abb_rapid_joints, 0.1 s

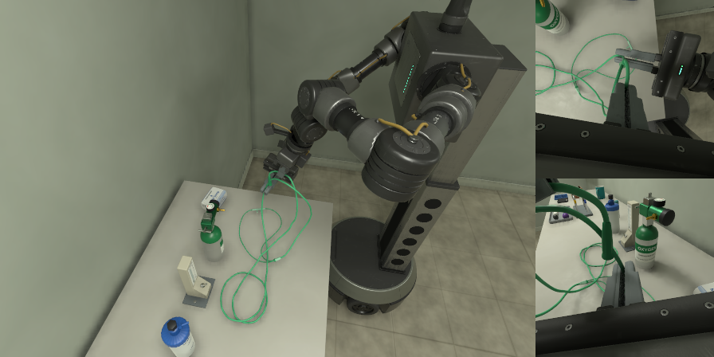R joints 53 -18 -86 57 -2 -11 -137, 522 366 161, 36 90 -25, 93 -33 17, 4. L joints 106 66 -99 126 -77 -3 -52, 469 376 258, 29 -12 -95, -37 -93 0, 3. Torso joints 843. Camera 395 1014 861, 13 -70 -70, -98 -19 1
T_ROB_R: MoveAbsJ [52.5,-18.3,-85.7,56.6,-1.6,-10.9,-137.2], vmax, fine, tool0;
T_ROB_R: g_MoveTo 3.6;
T_ROB_L: MoveAbsJ [105.6,66.2,-98.6,125.8,-76.8,-2.5,-52.0], vmax, fine, tool0;
T_ROB_L: g_MoveTo 3.4;
Set_torso [842.9];

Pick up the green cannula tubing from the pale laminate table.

T_ROB_R: g_MoveTo 0.2;
T_ROB_L: g_MoveTo 0.1;
